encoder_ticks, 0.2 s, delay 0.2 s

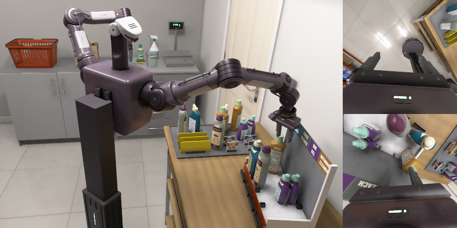R joints -18 125 -13 74 -54 38 112, 436 -655 301, 16 -5 -99, 35 94 1, 49. L joints -5 145 18 100 -84 55 115, 414 357 477, 0 0 -100, 0 -100 0, 110. Torso joints 924. Base. Camera -762 -888 959, 72 53 -45, 61 -80 3
1846,3466,1895,2885,1433,2482,3326,49,1987,3694,2253,3190,1092,2669,3362,110,924,0,0,2048

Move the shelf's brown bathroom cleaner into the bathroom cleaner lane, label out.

1773,3504,1949,2859,1495,2532,3229,49,1988,3694,2253,3191,1091,2670,3362,110,924,0,0,2048
